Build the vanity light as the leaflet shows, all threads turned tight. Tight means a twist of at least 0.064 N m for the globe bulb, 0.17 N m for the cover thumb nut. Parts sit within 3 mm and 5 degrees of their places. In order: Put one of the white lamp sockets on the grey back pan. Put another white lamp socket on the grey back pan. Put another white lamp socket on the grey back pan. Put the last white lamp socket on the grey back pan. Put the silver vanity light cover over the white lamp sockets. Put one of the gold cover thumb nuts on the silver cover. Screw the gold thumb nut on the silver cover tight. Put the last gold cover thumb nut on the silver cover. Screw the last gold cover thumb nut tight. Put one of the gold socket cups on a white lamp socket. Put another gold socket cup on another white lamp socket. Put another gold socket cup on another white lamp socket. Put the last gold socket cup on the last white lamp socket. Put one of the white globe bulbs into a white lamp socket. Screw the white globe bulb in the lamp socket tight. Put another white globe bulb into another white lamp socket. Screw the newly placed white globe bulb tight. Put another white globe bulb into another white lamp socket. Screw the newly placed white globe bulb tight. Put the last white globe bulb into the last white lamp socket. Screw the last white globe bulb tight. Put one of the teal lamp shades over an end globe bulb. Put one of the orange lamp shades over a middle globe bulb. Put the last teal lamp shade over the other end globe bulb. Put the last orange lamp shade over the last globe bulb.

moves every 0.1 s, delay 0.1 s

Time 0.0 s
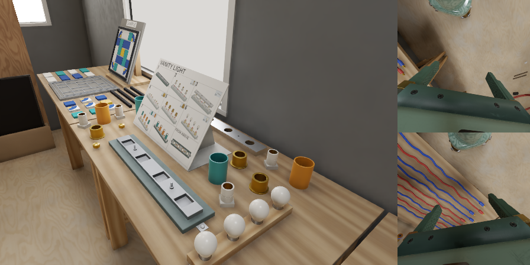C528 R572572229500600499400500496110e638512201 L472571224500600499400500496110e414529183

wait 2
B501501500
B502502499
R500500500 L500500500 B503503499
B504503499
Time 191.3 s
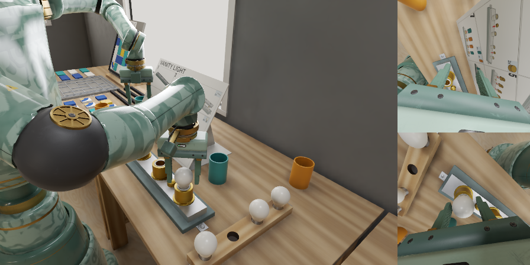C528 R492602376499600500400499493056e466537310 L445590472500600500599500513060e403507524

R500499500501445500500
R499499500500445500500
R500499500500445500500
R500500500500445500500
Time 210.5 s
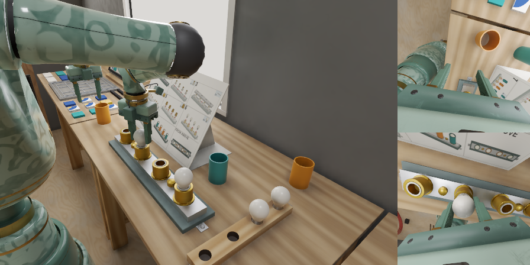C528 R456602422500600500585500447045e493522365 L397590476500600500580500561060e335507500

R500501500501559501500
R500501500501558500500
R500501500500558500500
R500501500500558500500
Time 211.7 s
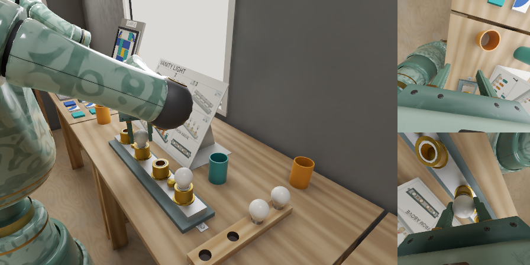C528 R456602423500600500404500471045e488543357 L397591476500600500580500561060e335507500

R499501499500500500511
hold
R500501500500499500500
R500500500
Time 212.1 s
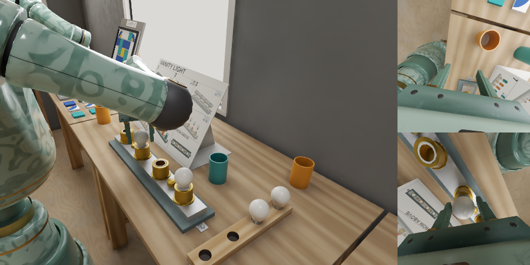C528 R456603422500600500404500471056e488544357 L397591476500600500580500561060e335507500

R500499500500496500500
R500499500500476500500
R500499500500456500500
R500499500500446500500
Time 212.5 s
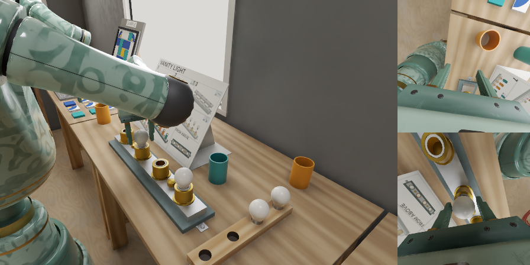C528 R456603423500600500414500449056e488542358 L397590476500600500580500561060e335507500

R500499500500445499500
R500500500499445499500
R499500499499445500500
R499499500500445500500
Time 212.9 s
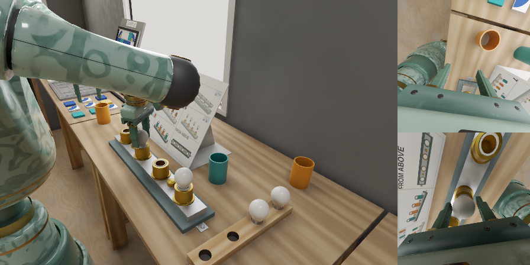C528 R456603423500600500481500402056e491534360 L397590476500600500580500561060e335507500

R500499500500445500500
R500499500500445500500
R500499500500445500500
R500499500499444500500
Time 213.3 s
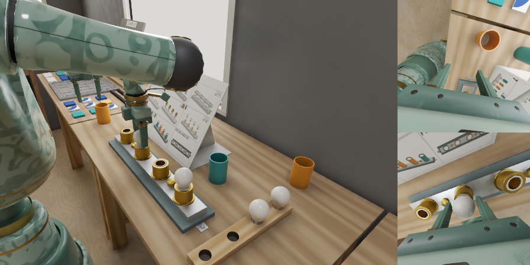C528 R456603423500600500559500420056e492527363 L397591476500600500580500561060e335507500

R500499500499445499500
R499499500500445500500
R499499500500444500500
R500499500500445500500
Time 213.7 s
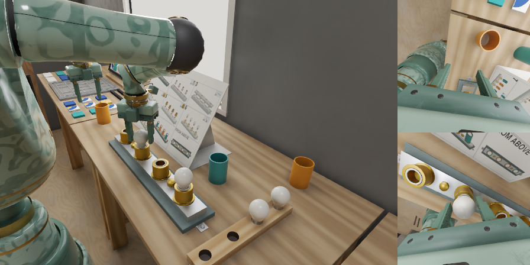C528 R456603423500600500600500491056e492520366 L397591476500600500580500561060e335507500

R500499500500445500500
R500500500500445500500
R500500500500445499500
R500499500500445499500
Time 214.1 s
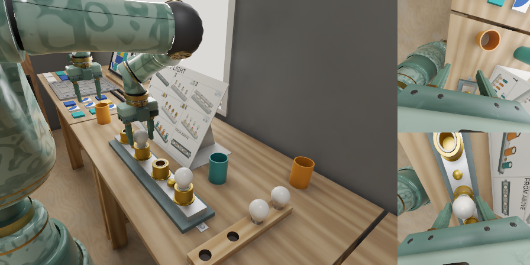C528 R456603423500600500574500568056e492514369 L397591476500600500580500561060e335507500

R500499500499448500500
R500499499499468500500
R500499499500489500487
R499500500
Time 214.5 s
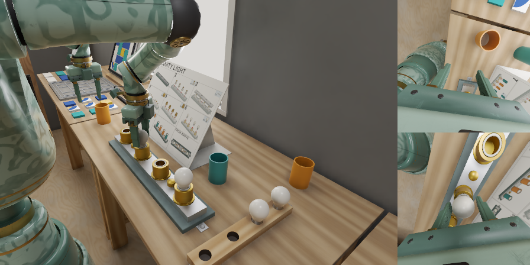C528 R456602422500600500522500597056e490509371 L397591476500600500580500561060e335507500

hold
hold
R500500500500504500500
R500500500500524500500
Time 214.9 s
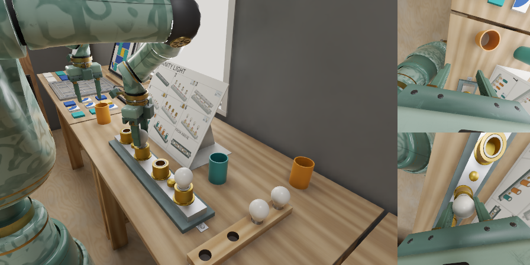C528 R456602423500600500523500597045e490509371 L397590476500600500580500561060e335507500

R500500500500544500500
R500500500501554501500
R500500500501555501500
R500500499501555500500
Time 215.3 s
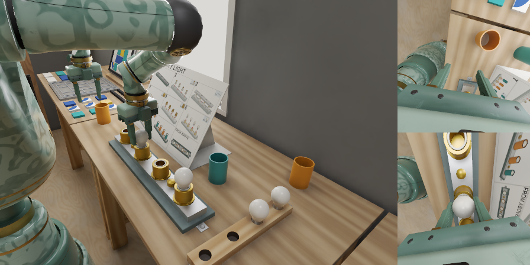C528 R456602423500600500577500564045e491512369 L397590476500600500580500561060e335507500

R499500499500556500500
R500501500500555500500
R500501500500555501500
R500501500501555501500
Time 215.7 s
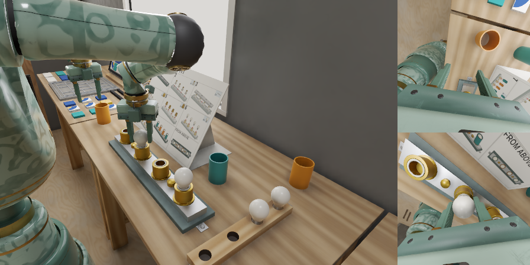C528 R456603423500600500599500486045e492518367 L397590476500600500580500561060e335507500

R499501499501555500500
R499501499500555500500
R499501500500555501500
R500501500501555500500
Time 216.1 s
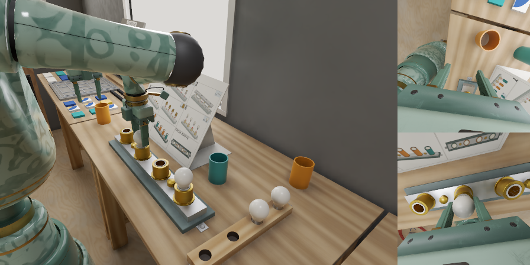C528 R456603423500600500556500417045e492525364 L397590476500600500580500561060e335507500

R500501499501555500500
R500501499500555501500
R499501500500556501500
R499501500500555500497
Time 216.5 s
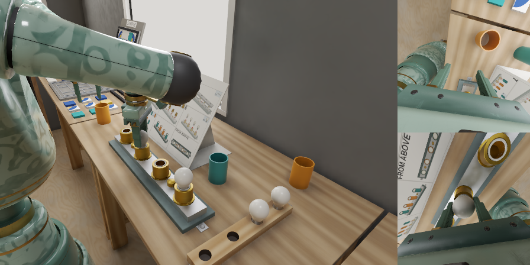C528 R456603423500600500476500403046e491533361 L397590476500600500580500561060e335507500

R500500500501551500497
R499500500501532500495
R499500500500512500500
hold
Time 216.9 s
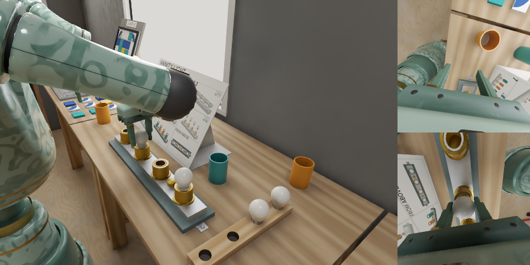C528 R456603423500600500426500433046e489539359 L397590476500600500580500561060e335507500

hold
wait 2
R500500499500501500514
hold
hold
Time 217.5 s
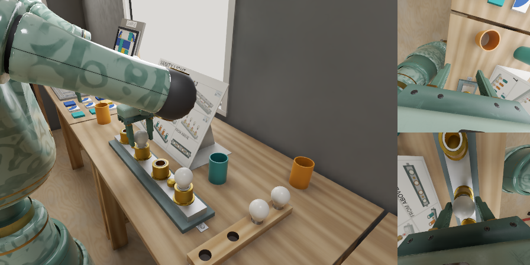C528 R456603422500600500425500434059e489539359 L397591476500600500580500561060e335507500

hold
R500494500500496500500
R500484500500488500500
R505476495500478500500
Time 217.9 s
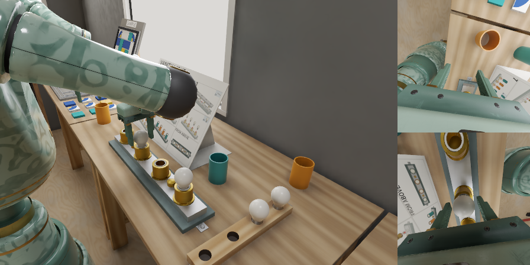C528 R456601423500600500428500430060e490539359 L397591476500600500580500561060e335507500

R516470487500468500500
R529475478500464500500
R541487469500467500500
R548496463499471500500
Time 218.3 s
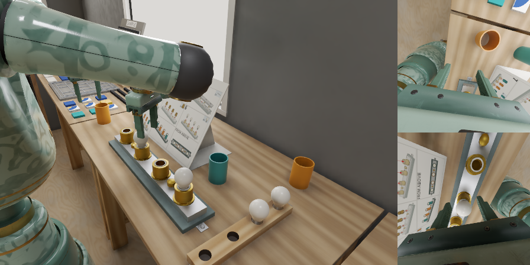C528 R465591416500600501468501405060e496528353 L397591476500600500580500561060e335507500

R550499461499472500500
R549500461499471500500
R549501462500471500500
R550502462500470499500
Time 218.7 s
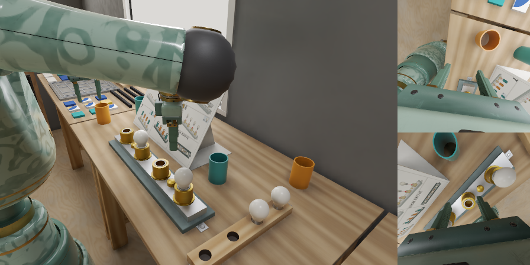C528 R487591399500600500511500401060e502520332 L397591476500600500580500561060e335507500

R550503462499466499500
R550505462499462499500
R548506462499461500500
R548506462500460499506
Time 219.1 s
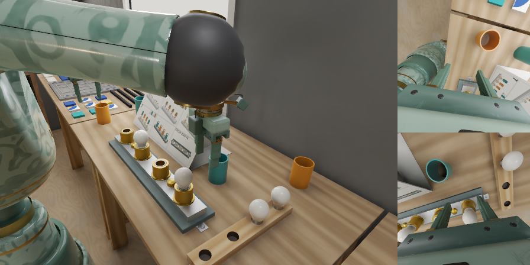C528 R509593383500600500559500419060e502515316 L397590476500600500580500561060e335507500

R549508462500460499500
R547509464499461499500
R543508467499462499500
R533509474500470500500
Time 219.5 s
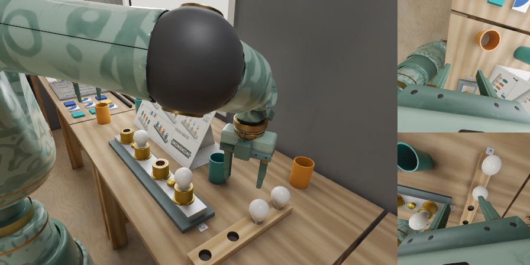C528 R530596368500600500594500466066e500513308 L397590476500600500580500561060e335507500

R520511484500483500500
R509510493
R503505498
R500500500
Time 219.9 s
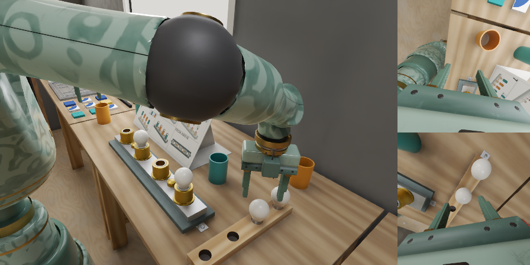C528 R538601362499600500599501487066e500515308 L397590476500600500580500561060e335507500

hold
hold
hold
R500507500
R500516501
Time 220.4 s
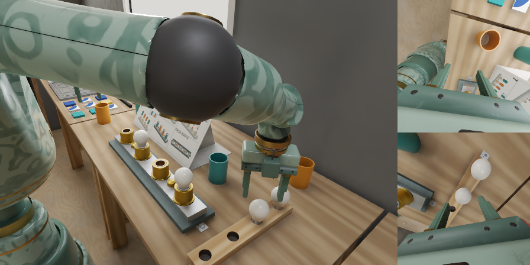C528 R538600362500600500599500487066e500515308 L397590476500600500580500561060e335507500

R499523501500499500500
R500526500
R500523500
R499516500500500499478
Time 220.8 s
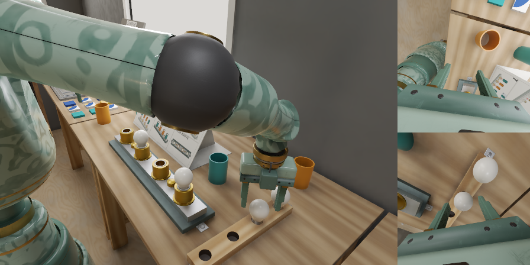C528 R538610362500600500599501488066e500520311 L397590476500600500580500561060e335507500

R499508500
hold
R500500500500500500497
hold
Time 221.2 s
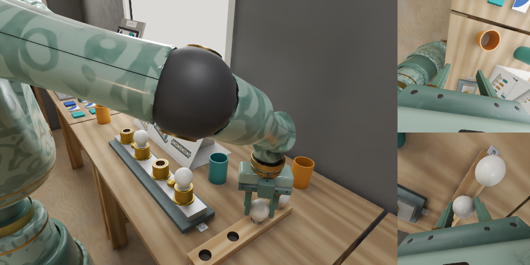C528 R538614362500600500599500488045e500522312 L397590476500600500580500561060e335507500

hold
R500498500
R500490500
R498481500500499500500
R491472504500493500500
R483466510500485500500
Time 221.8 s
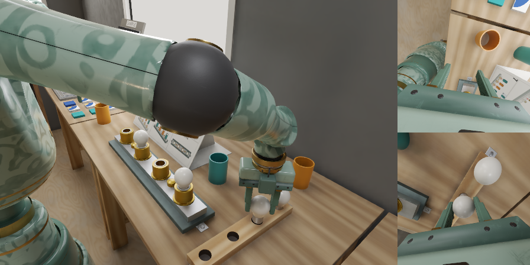C528 R538610362500600500599500489045e500520311 L397591476500600500580500561060e335507500

R471468518500472500500
R461473523499460500500
R455476527499455501500e503482506
R454476528500454501500
